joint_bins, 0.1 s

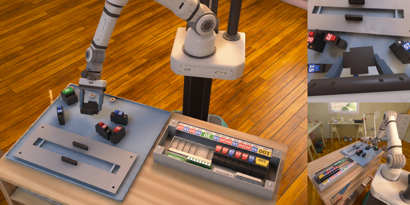R joints 58 45 110 84 30 -133, 458 -431 888, 59 -1 -80, -3 -100 -1, 73. Torso joints 556. Base. Camera 1563 72 2003, -72 -14 -68, -18 98 -2

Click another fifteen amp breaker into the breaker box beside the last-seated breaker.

124 123 124 90 124 167 146 128 128 128 128
